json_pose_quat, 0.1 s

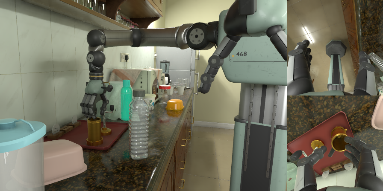R 389 -563 972, 1 -1 -100, 100 6 1, 49, tips 0 -32 144, 23 33 146, 0 35 147, -23 32 146. L 586 63 1151, 0 0 -100, 0 -100 0, 126, tips 0 76 145, 23 -74 147, 0 -74 147, -23 -74 147. Base. Camera 964 137 1191, -78 -60 -16, -61 79 1
{"right": {"position": [0.389, -0.563, 0.972], "rotation": [0.006, 0.686, 0.728, 0.002], "gripper": 0.049, "thumb": [0.000, -0.032, 0.144], "index": [0.023, 0.033, 0.146], "middle": [0.000, 0.035, 0.147], "ring": [-0.023, 0.032, 0.146]}, "left": {"position": [0.586, 0.063, 1.151], "rotation": [0.001, -1.000, 0.000, 0.002], "gripper": 0.126, "thumb": [0.000, 0.076, 0.145], "index": [0.023, -0.074, 0.147], "middle": [0.000, -0.074, 0.147], "ring": [-0.023, -0.074, 0.147]}, "base": [0.000, 0.000, 0.000]}

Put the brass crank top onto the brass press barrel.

{"right": {"position": [0.383, -0.565, 0.975], "rotation": [0.005, 0.664, 0.748, 0.002], "gripper": 0.046, "thumb": [0.000, -0.032, 0.146], "index": [0.023, 0.032, 0.146], "middle": [0.000, 0.034, 0.147], "ring": [-0.023, 0.031, 0.146]}, "left": {"position": [0.585, 0.063, 1.152], "rotation": [0.000, -1.000, 0.000, 0.001]}}
